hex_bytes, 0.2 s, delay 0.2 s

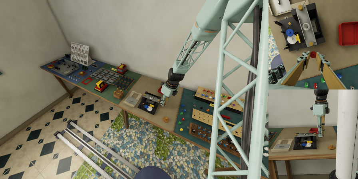R 286 708 507, 0 100 1, 80 -1 60, 28. Camera 782, 0 72 69, 100 0 0

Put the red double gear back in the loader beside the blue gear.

94D659763800800800E01
